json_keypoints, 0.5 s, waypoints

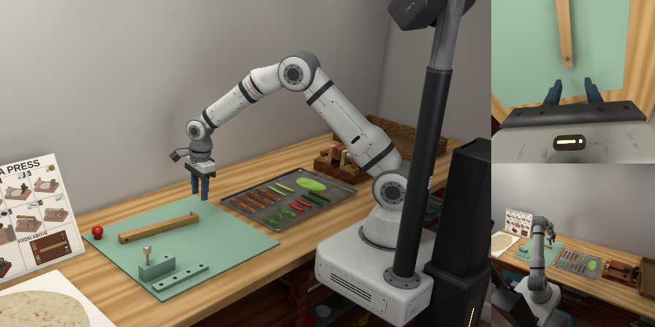R 616 226 98, 0 0 -100, 99 -11 0, 44. Base. Camera -612 1223 890, 66 -64 -40, -69 -73 4
{"arm": {"points": [615.9, 226.0, 217.9, 584.5, 229.6, 97.8, 648.2, 222.3, 98.0]}, "base": [0.0, 0.0, 0.000]}

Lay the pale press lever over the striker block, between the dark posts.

{"arm": {"points": [631.2, 409.7, 188.1, 599.7, 414.2, 68.0, 663.3, 405.4, 68.1]}, "base": [-0.1, 0.0, 0.000]}
